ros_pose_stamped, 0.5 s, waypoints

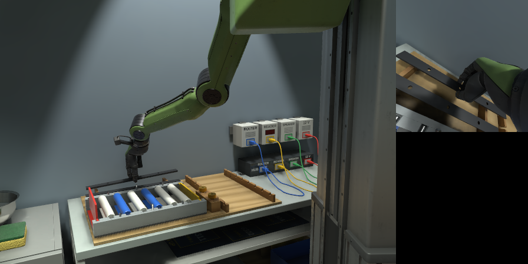R 438 -552 70, -1 1 -100, 41 -91 -1, 17, tips 15 30 124, 23 61 126, 6 61 125, -10 40 61. Base. Camera 182 591 437, 2 -98 -18, -100 -1 -3
pose: {position: {x: 0.4383, y: -0.5524, z: 0.0702}, orientation: {x: -0.977, y: -0.211, z: 0.005, w: 0.004}}
gripper: {position: 0.0169}
thumb: {thumb_x: 0.0150, thumb_y: 0.0295, thumb_z: 0.1242}
index: {index_x: 0.0233, index_y: 0.0614, index_z: 0.1258}
middle: {middle_x: 0.0057, middle_y: 0.0615, middle_z: 0.1248}
ring: {ring_x: -0.0099, ring_y: 0.0404, ring_z: 0.0609}
base: {forward: 0.0000, left: 0.0000, turn_left: 0.000}

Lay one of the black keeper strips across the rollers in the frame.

pose: {position: {x: 0.3444, y: -0.5523, z: 0.1060}, orientation: {x: -0.988, y: -0.153, z: 0.015, w: -0.030}}
gripper: {position: 0.0023}
thumb: {thumb_x: 0.0161, thumb_y: 0.0483, thumb_z: 0.1184}
index: {index_x: 0.0217, index_y: 0.0509, index_z: 0.1226}
middle: {middle_x: 0.0054, middle_y: 0.0524, middle_z: 0.1212}
ring: {ring_x: -0.0099, ring_y: 0.0414, ring_z: 0.0573}
base: {forward: -0.0001, left: 0.0000, turn_left: 0.000}
